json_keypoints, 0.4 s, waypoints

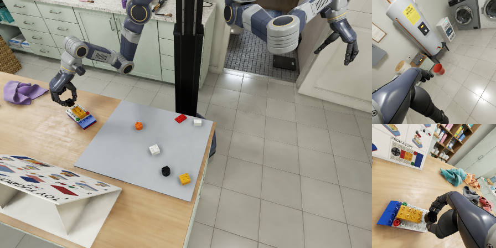R 373 -506 81, 0 1 -100, 61 -79 0, 24, tips 15 27 124, 24 66 125, 7 66 125, -10 43 56, -22 42 51. L 242 589 261, 0 0 -100, -62 -78 0, 96, tips 15 12 123, 21 -106 124, 4 -106 125, -13 -107 122, -28 -104 102. Base. Camera 1008 10 702, -65 0 -76, -3 100 2
{"right": {"points": [373.1, -506.7, 200.5, 359.6, -488.6, 80.6, 386.5, -523.3, 80.4], "thumb": [14.9, 26.8, 124.1], "index": [24.4, 65.5, 125.2], "middle": [6.7, 65.8, 124.9], "ring": [-9.7, 43.2, 55.8], "little": [-21.8, 41.6, 51.1]}, "left": {"points": [241.4, 588.9, 380.7, 205.7, 543.9, 260.4, 278.0, 634.6, 261.0], "thumb": [15.1, 12.0, 123.1], "index": [21.1, -105.7, 124.2], "middle": [4.0, -106.2, 125.3], "ring": [-12.5, -106.9, 121.5], "little": [-28.1, -104.4, 102.2]}, "base": [0.0, 0.0, 0.000]}

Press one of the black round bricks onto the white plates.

{"right": {"points": [373.7, -504.0, 195.9, 365.6, -493.0, 75.8, 382.6, -516.8, 76.0], "thumb": [18.9, 49.8, 117.1], "index": [22.1, 52.1, 121.2], "middle": [5.6, 54.2, 120.1], "ring": [-9.8, 43.4, 55.6], "little": [-21.0, 40.7, 51.8]}, "left": {"points": [241.1, 589.0, 380.7, 205.5, 544.0, 260.4, 277.7, 634.7, 261.0]}, "base": [0.0, -0.1, 0.000]}
